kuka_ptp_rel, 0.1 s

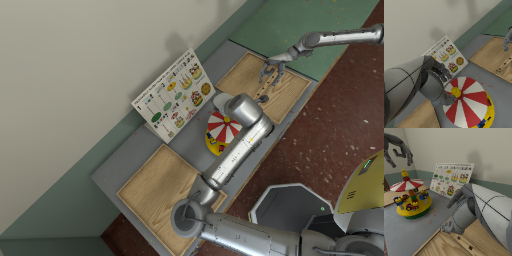R joints 25 75 -37 105 124 -36 -12, 569 -309 174, -15 64 -75, 89 42 17, 29, tips 13 20 134, 17 81 136, 7 47 80, -11 43 71. L joints 60 36 -55 126 40 -93 74, 581 2 297, -1 -10 -99, -96 27 -2, 46, tips 13 -19 134, 26 -80 136, 6 -81 135, -11 -45 68. Torso joints 822. Base. Camera 340 355 1013, 38 -26 -89, -75 -65 -13

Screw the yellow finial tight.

R: PTP_REL {A1 0.05, A2 0.08, A3 -0.02, A4 0.10, A5 -0.02, A6 0.04, A7 0.11}
R: GRIP(28.0)
L: PTP_REL {A1 0.81, A2 -0.25, A3 -1.29, A4 -0.13, A5 -0.37, A6 -1.01, A7 0.17}
L: GRIP(44.3)
